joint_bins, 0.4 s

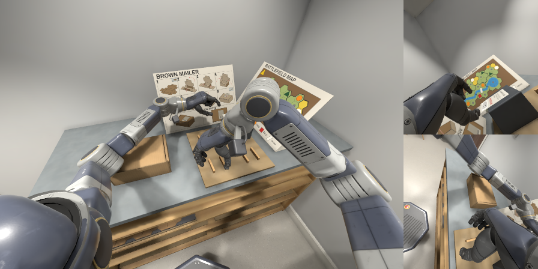R joints 6 79 -56 94 82 -98 -4, 375 68 1012, -1 -18 -98, 4 98 -18, 60, tips 15 9 124, 21 84 126, 4 84 125, -13 85 122, -28 87 109. L joints 40 67 -66 53 144 -52 -85, 684 139 999, 41 -68 -61, -31 53 -79, 25, tips 15 -19 124, 15 -74 125, 6 -44 75, -10 -40 66, -21 -39 60. Torso joints 511. Base. Head 17 43. Camera 114 26 1378, 70 21 -68, 29 -96 0

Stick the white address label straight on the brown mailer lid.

128 128 128 128 128 128 128 160 128 128 128 128 128 128 128 128 128 128 128 128 128 128 128 106 121 147 95 119 116 111 67 128 128 128 128 128 128 128 128 128 128 128 128 128 128 128 128 128 128 128 128 128
